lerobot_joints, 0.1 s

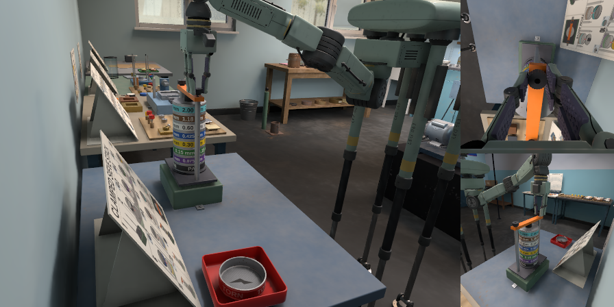R joints -27 114 84 47 -104 -110 63, 856 18 369, 0 0 -100, 100 8 0, 26. Torso joints 617. Base. Camera 1114 874 525, -36 -86 -37, -93 37 5
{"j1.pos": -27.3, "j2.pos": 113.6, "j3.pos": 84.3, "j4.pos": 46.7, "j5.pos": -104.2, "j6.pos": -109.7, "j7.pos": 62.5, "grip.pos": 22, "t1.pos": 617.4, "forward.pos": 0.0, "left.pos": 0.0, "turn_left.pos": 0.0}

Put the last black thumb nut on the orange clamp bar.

{"j1.pos": -26.6, "j2.pos": 112.5, "j3.pos": 82.4, "j4.pos": 45.8, "j5.pos": -101.8, "j6.pos": -111.0, "j7.pos": 91.3, "grip.pos": 20, "t1.pos": 617.3, "forward.pos": 0.0, "left.pos": 0.0, "turn_left.pos": 0.0}
